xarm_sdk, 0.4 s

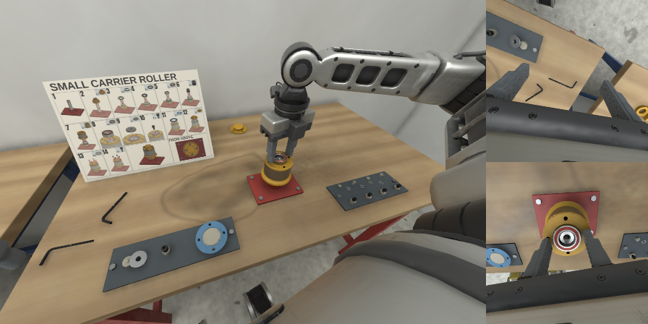R 356 -270 133, 0 0 -100, -1 -100 0, 50. L 305 265 183, 0 0 -100, 0 100 0, 110. Base. Camera 113 -37 419, 64 -32 -70, -45 -89 0
right.set_servo_cartesian([355.8, -269.9, 133.5, 179.8, 0.1, -0.4])
right.set_gripper_position(383)
left.set_servo_cartesian([304.9, 264.6, 182.7, -180.0, 0.0, -179.9])
left.set_gripper_position(850)
base.move(0.0, 0.0, 0.0)

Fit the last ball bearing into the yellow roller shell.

right.set_servo_cartesian([355.6, -269.3, 137.8, 179.8, 0.1, -0.4])
right.set_gripper_position(379)
left.set_servo_cartesian([304.9, 264.6, 182.6, -179.9, 0.0, -180.0])
